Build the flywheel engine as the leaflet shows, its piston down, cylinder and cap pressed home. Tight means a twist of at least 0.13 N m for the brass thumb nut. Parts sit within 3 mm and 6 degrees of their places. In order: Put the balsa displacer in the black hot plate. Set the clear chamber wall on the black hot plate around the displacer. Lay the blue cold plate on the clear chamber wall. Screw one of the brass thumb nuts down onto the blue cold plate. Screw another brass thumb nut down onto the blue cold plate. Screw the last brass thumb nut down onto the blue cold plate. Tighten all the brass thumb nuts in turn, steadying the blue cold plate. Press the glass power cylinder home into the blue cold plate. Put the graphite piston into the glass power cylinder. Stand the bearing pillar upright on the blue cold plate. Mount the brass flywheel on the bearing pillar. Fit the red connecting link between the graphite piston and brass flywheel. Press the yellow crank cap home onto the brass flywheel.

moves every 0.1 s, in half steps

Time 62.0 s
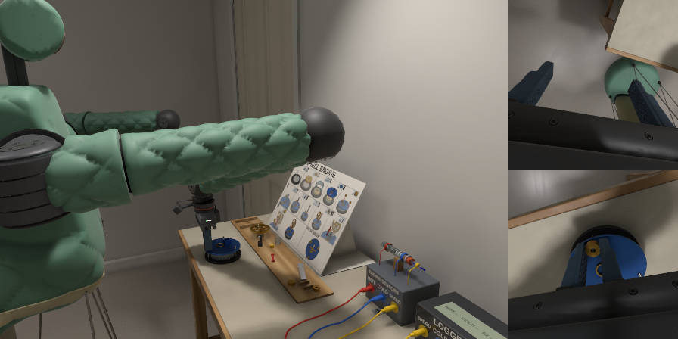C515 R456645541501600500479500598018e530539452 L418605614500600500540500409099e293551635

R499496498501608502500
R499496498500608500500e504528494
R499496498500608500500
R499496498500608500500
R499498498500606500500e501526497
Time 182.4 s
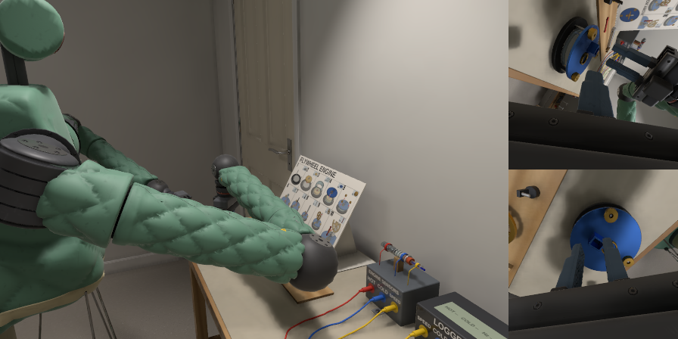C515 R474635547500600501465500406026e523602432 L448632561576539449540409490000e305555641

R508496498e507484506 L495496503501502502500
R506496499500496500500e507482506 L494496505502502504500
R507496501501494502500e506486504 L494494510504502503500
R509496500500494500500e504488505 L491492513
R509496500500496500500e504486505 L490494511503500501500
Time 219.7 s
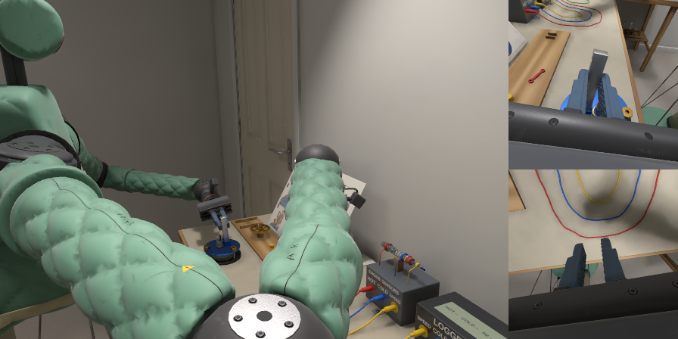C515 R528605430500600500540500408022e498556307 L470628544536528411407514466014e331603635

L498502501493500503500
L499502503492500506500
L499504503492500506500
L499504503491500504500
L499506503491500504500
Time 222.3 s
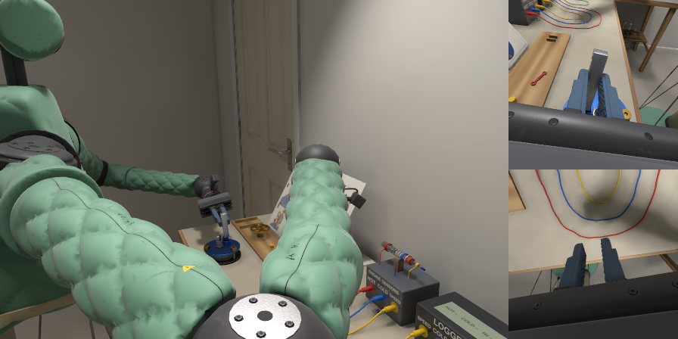C515 R528605430500600500540500408022e498556307 L470626544536528411407513467014e332602636

L497512499499500498500
L498508501
L497504499
L496502497
L496502495
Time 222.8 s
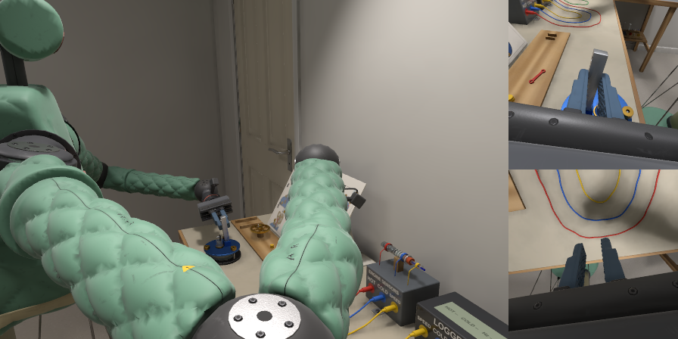C515 R528605430500600500540500408022e498556307 L470628544536527411407514467014e331604635

L496502495
L496502495498500501500
L496502497496500502500
L497504499494500505500
L497500504492500506500
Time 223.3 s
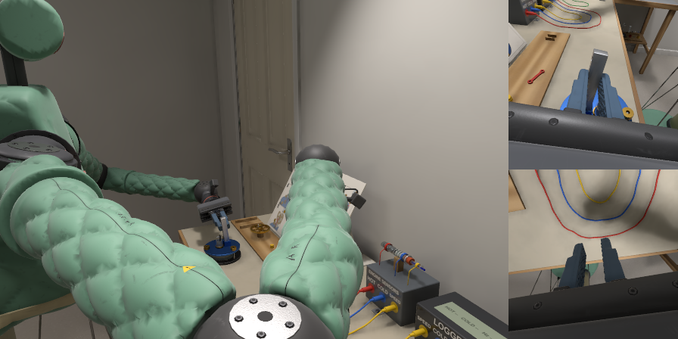C515 R528605430500600500540500408022e498556307 L470629544536525410407512466014e331605634

L497498504491500504500
L497498504493500503500
L499500503494500505500
L500500504492500506500
L498500505491500504500
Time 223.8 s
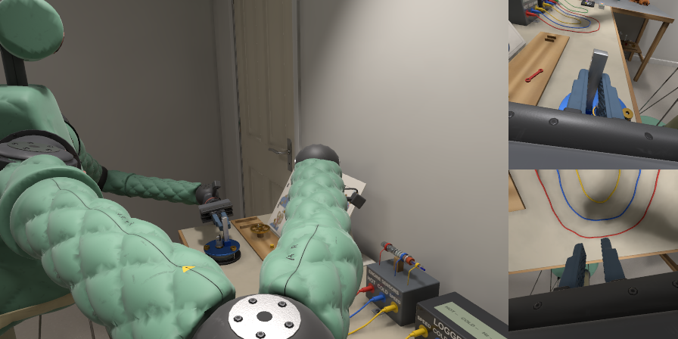C515 R528605430500600500540500408022e498556307 L471629545536519409407506465014e331608633

L498500505493500503500
L498498505493500503500
L501498506494500505500e510506498
L501502506495500504500e511506499
Re508496507 L498504505496500502500e507508497
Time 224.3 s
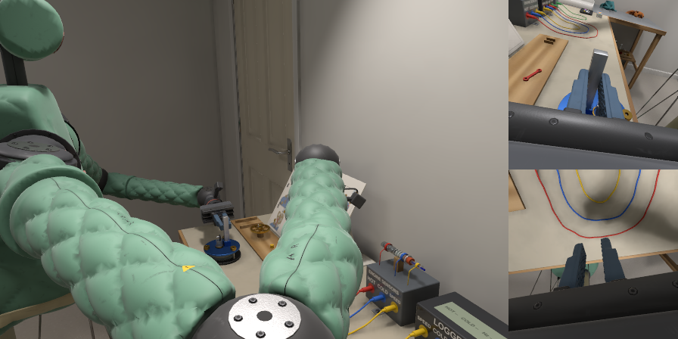C515 R528605430500600500540500408022e498556307 L471629546535514407406500465014e331610632

hold
hold
hold
hold
L496490502
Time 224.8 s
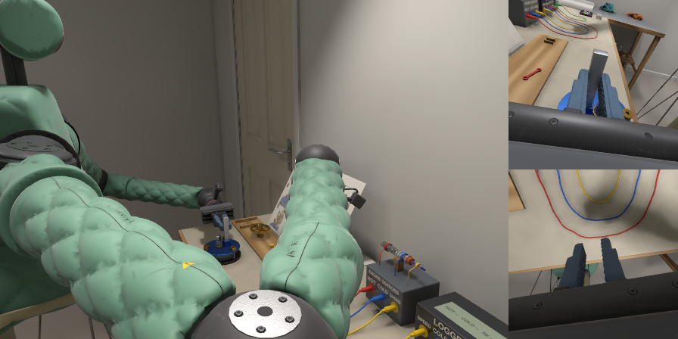C515 R528605430500600500540500408022e498555307 L471630546535513407406500465014e331610631

L496482502
L496480497509500496500
L496482495518500491500
L494486492524502489500
L493488490524502489500
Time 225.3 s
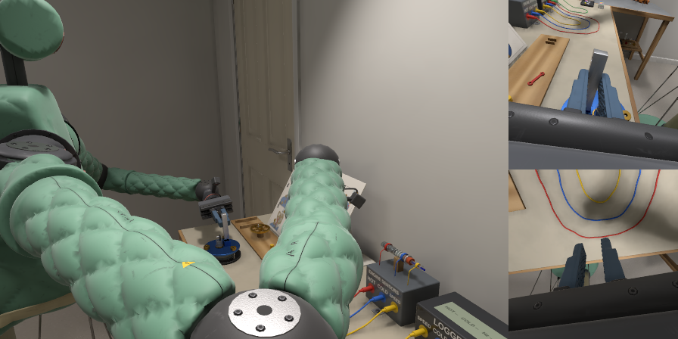C515 R528605430500600500540500408022e498555307 L470626545535523409406510466014e331605634

L496492495514500493500
hold
L497498499
L497498499500500500500
hold
L497504499
L498510496503500501500
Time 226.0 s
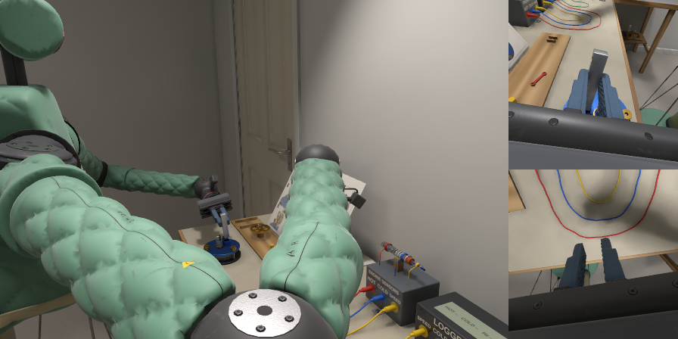C515 R528605430500600500540500408022e498555307 L470626544536527411407513466014e331603635

L498510496
L496506497
L496504497
L496500497
L496500495
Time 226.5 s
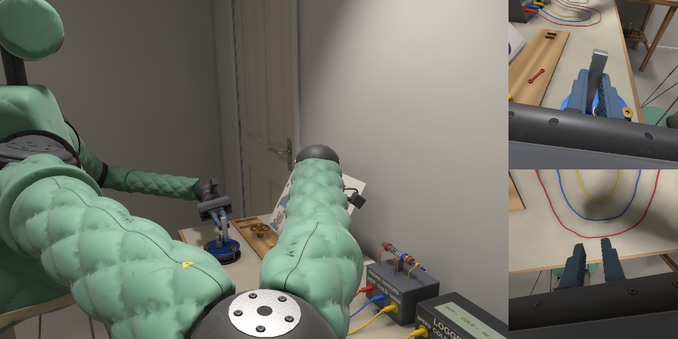C515 R528605430500600500540500408022e498555307 L470628544536528411407513466014e331604635

L496500495
L496500497495500503500
L497500499491500504500
L498500501491500504500
L499500503491500504500e509510496
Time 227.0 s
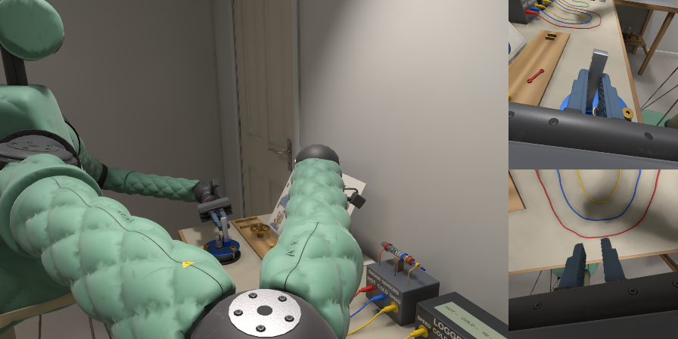C515 R528605430500600500540500408022e498555307 L470629544536525410407511465014e331605634

L499498503491500504500
L499498503491500504500
L500498504491500504500
L500500504491500504500
L500500504491500504500
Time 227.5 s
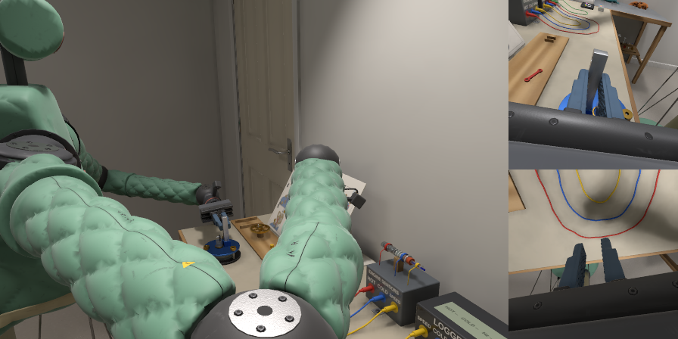C515 R528605430500600500540500408022e498554307 L471629545536518408407504465014e331607633

L500498504491500504500
L500500504493500503500
L500502504
L499502503498500501500
hold
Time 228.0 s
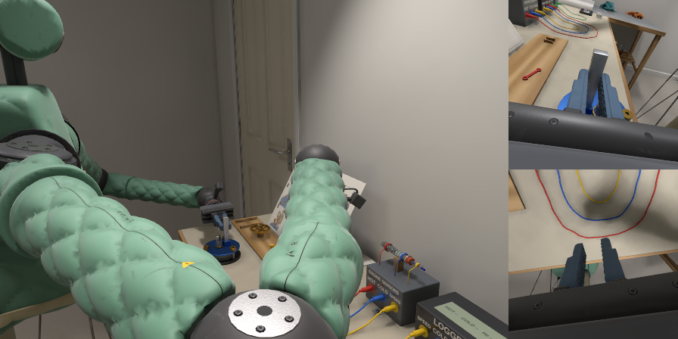C515 R528605430500600500540500408022e498554307 L471630546535514407406500465014e331610632

hold
hold
L498502501
L498508501
L498510501
L498510501
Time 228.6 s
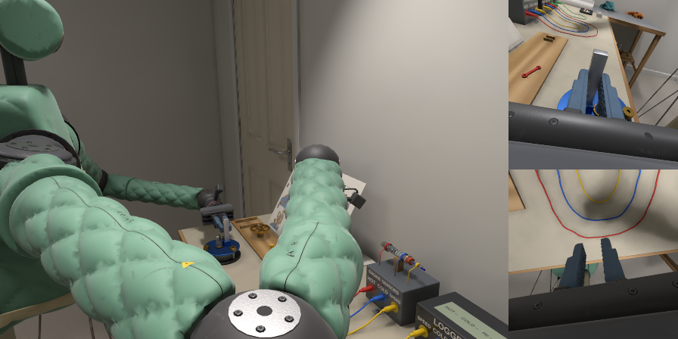C515 R528605430500600500540500408022e498555307 L471631546535513407406499465014e331611631

L498506501
hold
hold
L498500501503500501521
hold
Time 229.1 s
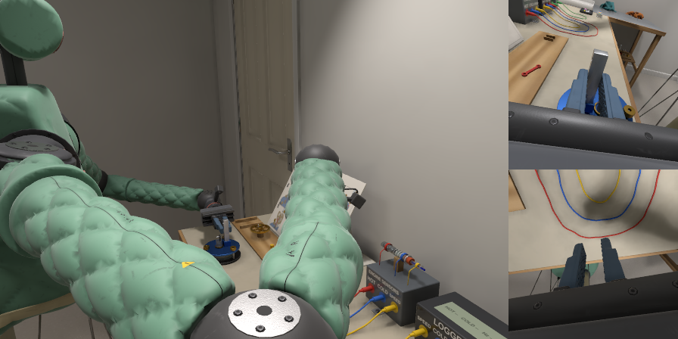C515 R528605430500600500540500408022e498555307 L471632546535513407407499465027e331611631

hold
hold
hold
L497498499
hold
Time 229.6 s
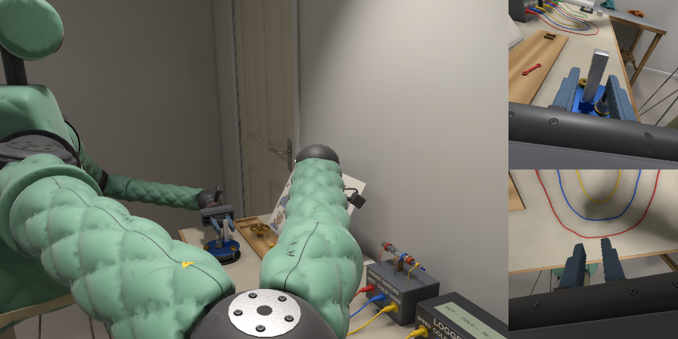C515 R528605430500600500540500408022e498555307 L471632546535514407406500465035e331611631

hold
hold
L492496515
L486492531
L486492535
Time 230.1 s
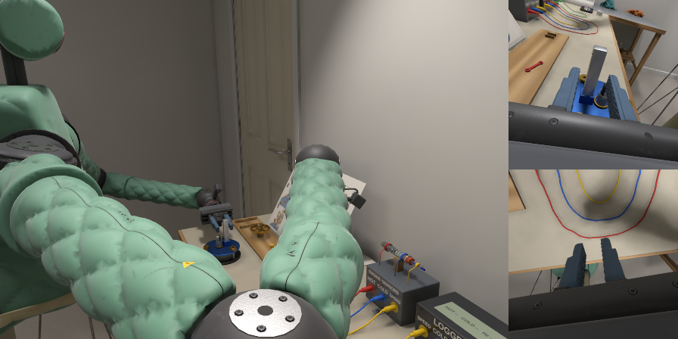C515 R528605430500600500540500408022e498554307 L469632550535514407406499465035e329609632

L488492530e493486508
L492496517e500492504
hold
hold
L497498499
hold
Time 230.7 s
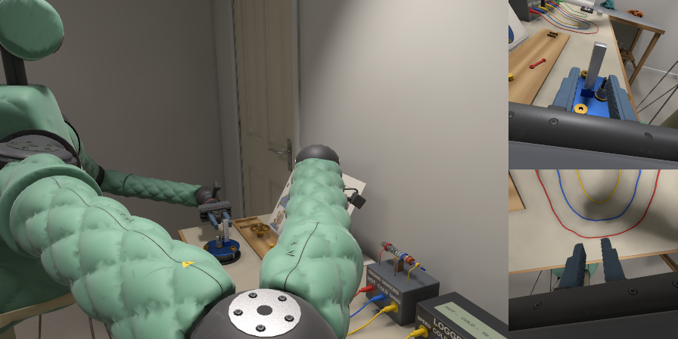C515 R528605430500600500540500408022e498555307 L468631554535514407406500465035e327606633

hold
B496500500
B483500500
B468500500
B457500500
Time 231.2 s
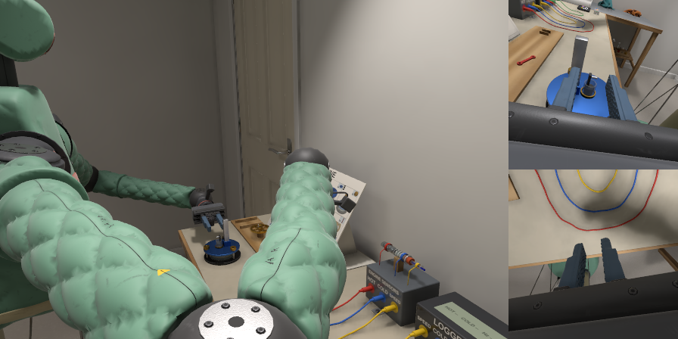C515 R520606426500600500540500408022e491554304 L460632550535514407406499465035e320605630

B454500500
B457500500
B470500500
B486500500
hold
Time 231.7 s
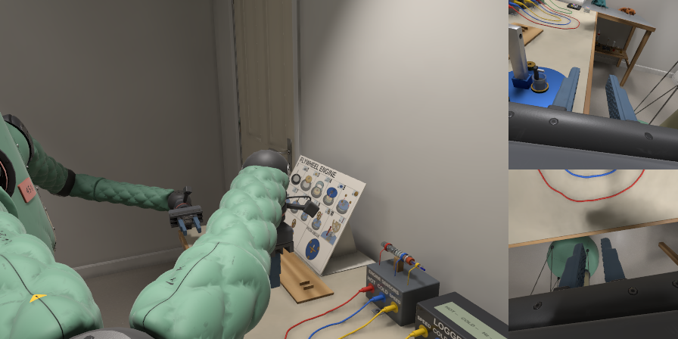C515 R504605420500600500540500408022e475555298 L445631543535514407407500465035e304607622

hold
hold
hold
hold
hold
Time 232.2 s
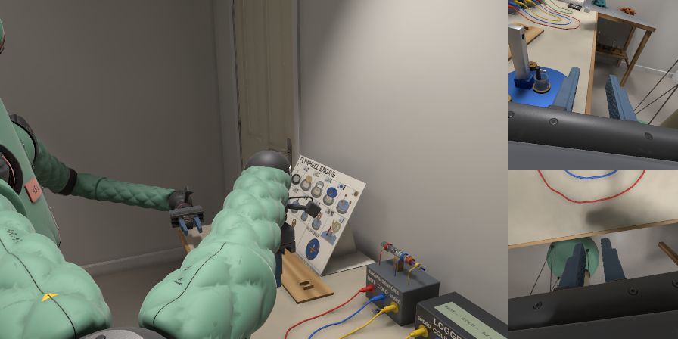C515 R504605420500600500540500408022e475554297 L445631543535514407406500465035e304606623

hold
hold
hold
R496500529500500500540 L513494505500496520464
R495504560499500503540 L528490513499492540500
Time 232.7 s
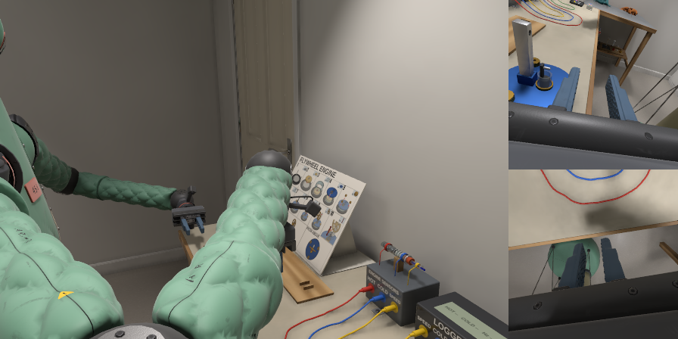C515 R504606424500600500540500408022e477555299 L447631544535518408408490463035e305605623

R497508588498502505540 L542488520498490552500
R499512600498502505540 L547490520497490559500
R497512607497500504540e576524606 L547488520499490563500e567474521
R494510605497500504528e571520608 L544486519499488563500e568474519
R494508605500502504500e564522612 L544484519499488563500e570480513
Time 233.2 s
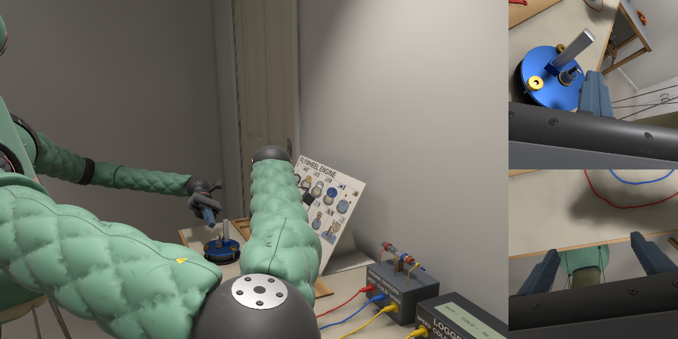C515 R504609452495600498539500408093e496561325 L460629550530533411432442456000e320598629

R496508599500502504500e555522607 L542488518499490560500e572488508
R497510601500500504500e550522611 L543486517499490560500e578490505
R498512603500500504500e545522614 L543486517498488561500e579492503
R496512604498502505500 L543486517498488561500e581490499
R495510602 L544486513499490560500
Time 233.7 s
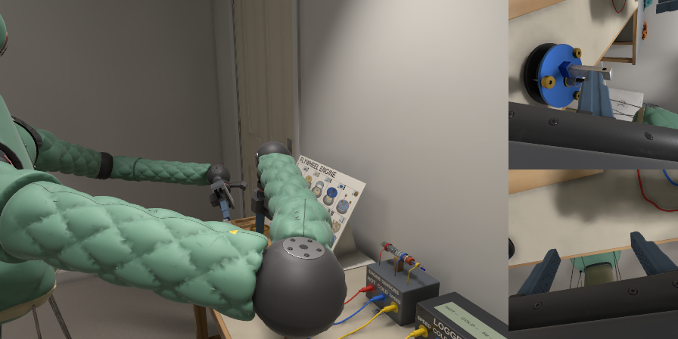C515 R503613481490599496538500407093e508566354 L473626556516544412479414453000e338593631

R497510601499502503500 L537494498501490553500
R496510599500502504500 L527504483500492542500
R495508602500502504500 L514512469499496525500
R498508603500500504500 L504516463
R497510601500500504500 L499510474
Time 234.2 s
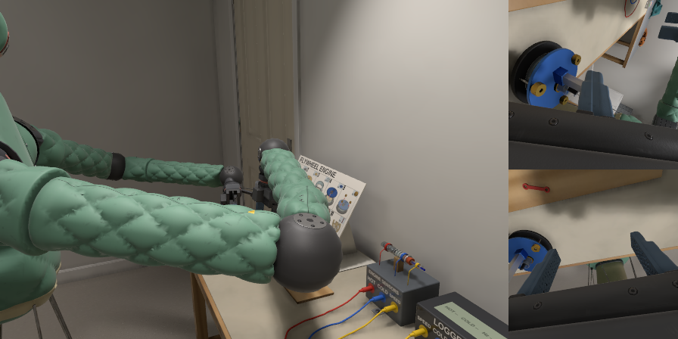C515 R502616510485599494537500407093e513570384 L478629550507546412504411454000e351594630

R495510602498502505500 L498502490
R496510604
R498510603500500504500
R500510604500500504500
R499510600499502503500
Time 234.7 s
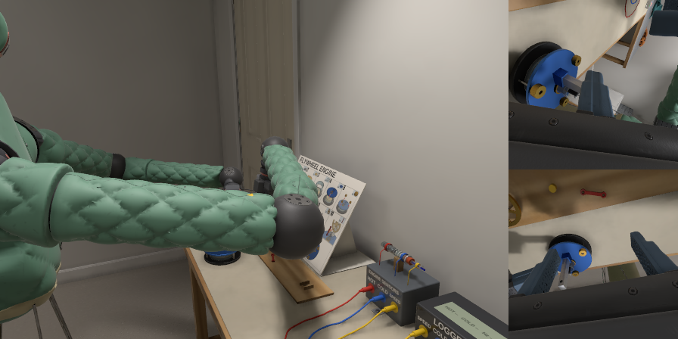C515 R502620539480598492536500407093e512572413 L478629550508547412504411454000e351594629

R498510603499502503500
R499512600500502504500
R498510603500502504500
R497510601500502504500
R497512597
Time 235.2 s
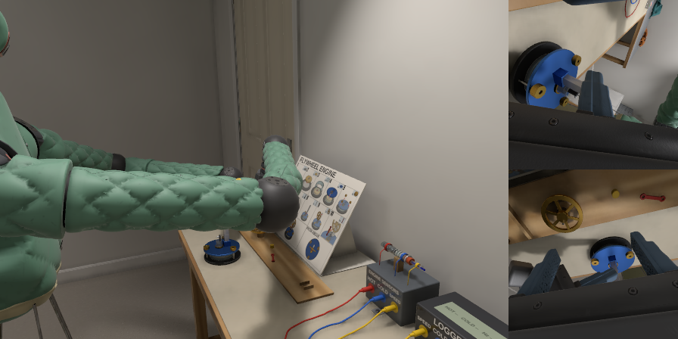C515 R501624567475596491534500406093e504572443 L478629550508547412504411454000e351594629

R498518585499500503500
R500530555
R499538522
R503524501502502499500
hold
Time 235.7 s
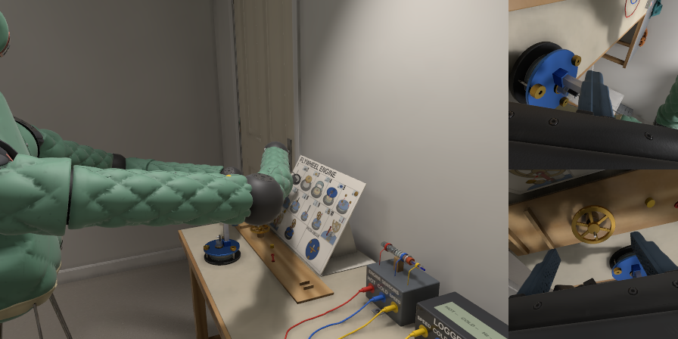C515 R501631578474596490534499406093e496574457 L478629550508547412504412454000e351594629

R500496496
hold
hold
hold
R500496496 L498498496
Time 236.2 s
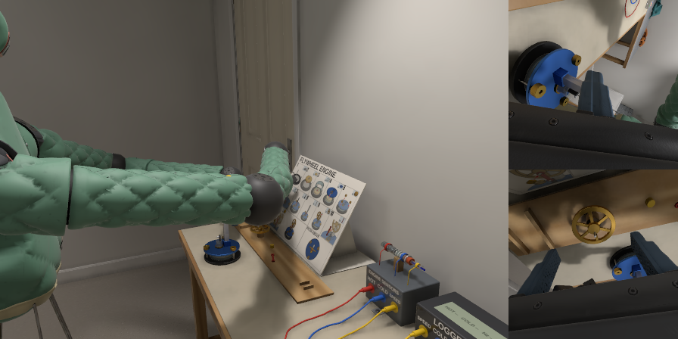C515 R500631578474596490534500406093e497574457 L478629550508547412504411454000e351594629

R499496494 L499498494
R499496494
L498496496
hold
hold
R491522495
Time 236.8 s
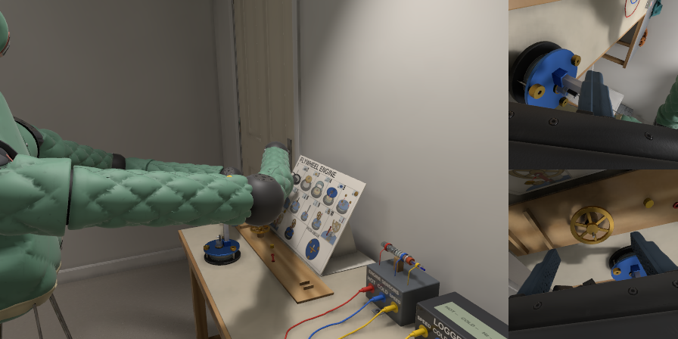C515 R501631577474596490534500406093e497574456 L478629550508547412504411454000e351594629

R488548493
R488558493
R490550494
R491542495
R494526496
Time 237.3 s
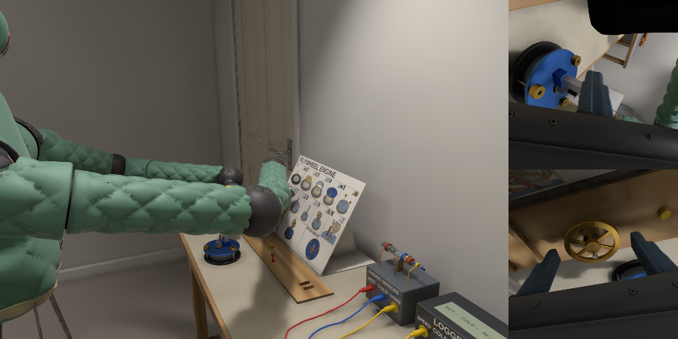C515 R498645577474596490534500406093e495581456 L478629550508547412504411454000e351594629

R496512495
hold
hold
hold
R499496498500500500460
R499496498500500500460
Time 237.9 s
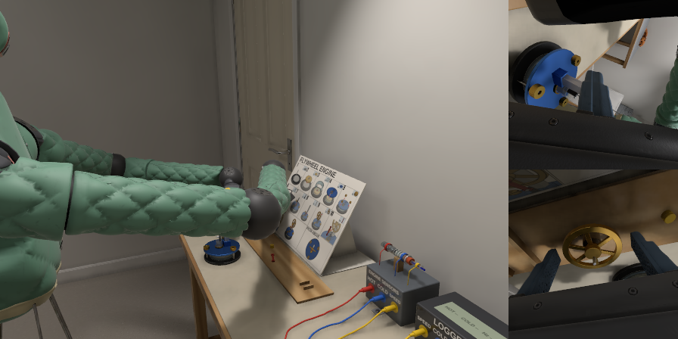C515 R498647576474596490534499406085e495582456 L478629550508547412504411454000e351594629

R499496498502500499460
R498496496502500499460
R498496496500500500490
R498496496500500500490
R499496498500500500490
hold
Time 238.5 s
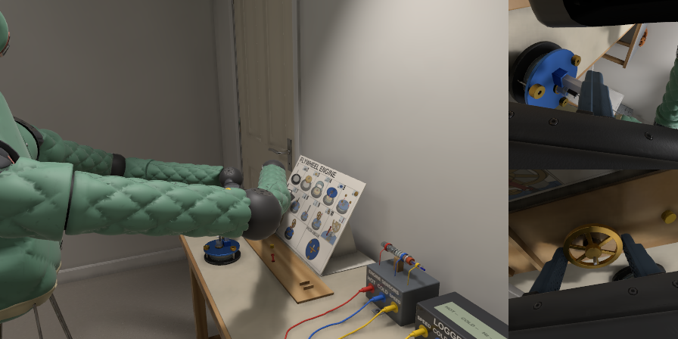C515 R498647576474596491534500406071e495582455 L478629550508547412504411454000e351594629

hold
hold
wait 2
R498470496 L494498496
R498442496 L489498494
R496422497502500495500 L485498492
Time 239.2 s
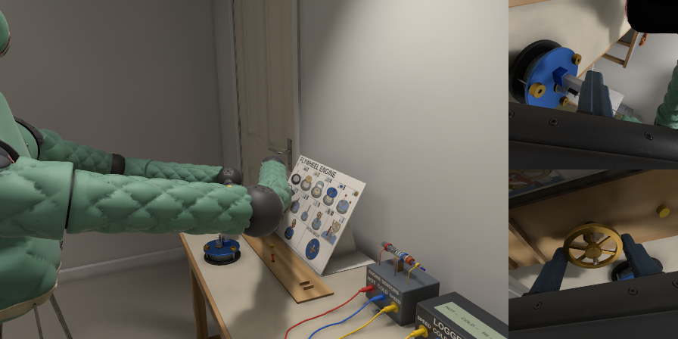C515 R498641576474596491534500406071e496579455 L477629550508547412504411454000e350594630

R496416495506498489500 L487498491
R497404495509498481500
R498394492510500473500
R497388493511500471500
R497388493512500470500
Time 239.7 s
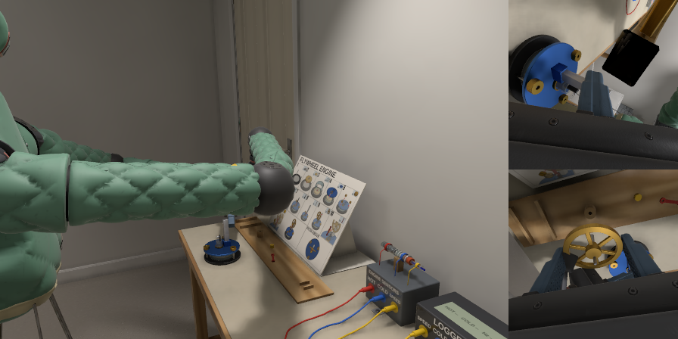C515 R497616575494600498535500406071e503563449 L475630549508547412504411454000e349594630

R497386493511500468500
R491390491511500468500e507440497
R480394481512500465500 Le511500499
R468406469514498465500
R448424456513498463500
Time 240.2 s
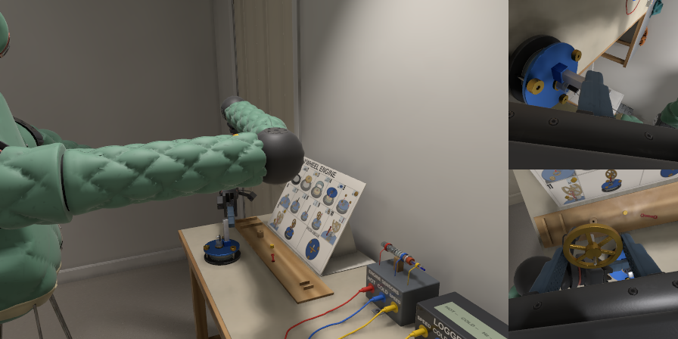C515 R493588572526596511535501406071e507544442 L475629549508546412504411454000e349593630

R432452444512500464500
R420474438512500465500
R418488435511500468500
R418496435510500469500
R419502436511500468500
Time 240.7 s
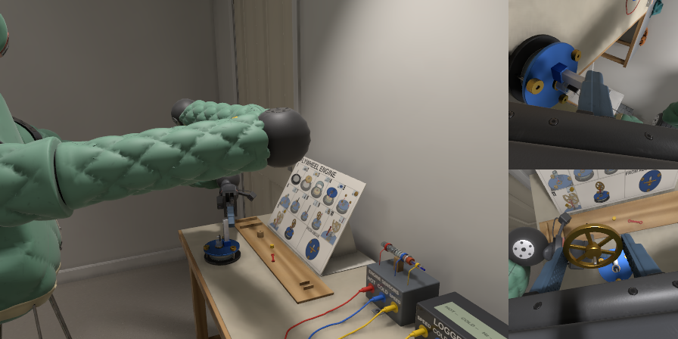C515 R473581555555581522536501407071e509535436 L475629549508547412504411454000e349593630

R424522443512500465500e492466517
R431544448512500464500e476424542
R449566462512500464500e460402565
R468586473512500465500e444408588
R483594482511502468500e436430603
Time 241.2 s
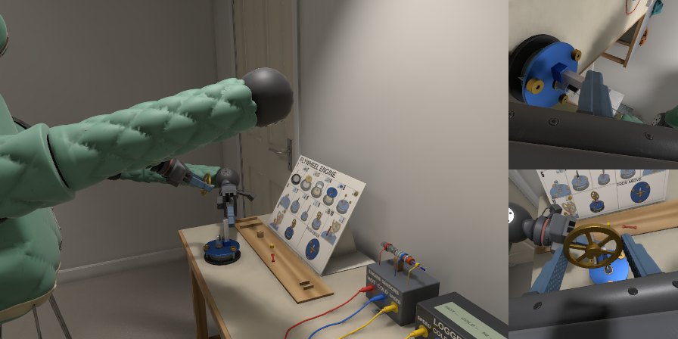C515 R458595544578555531537501407071e500515449 L475629549508546412504411454000e349593630

R491596485510502469500e435470610
R492594488509500472500e449528599
R493590490510500473500e466564582
R504570494509500481500e481562553
R514548502505500487500e491546528
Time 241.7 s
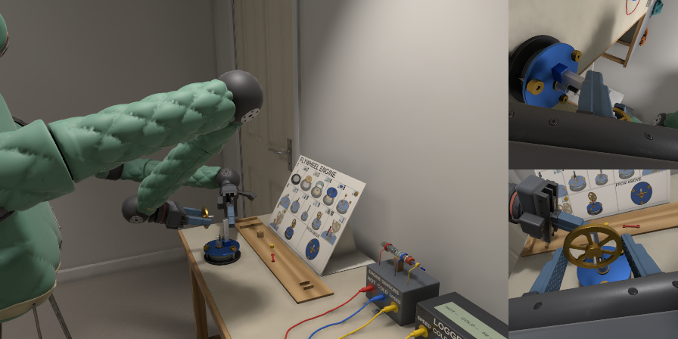C515 R458620542589530535537500407071e488519472 L476630549508546412504411454000e350593630

R523534507e499530512
R526520508e503516501
R517508503
hold
hold
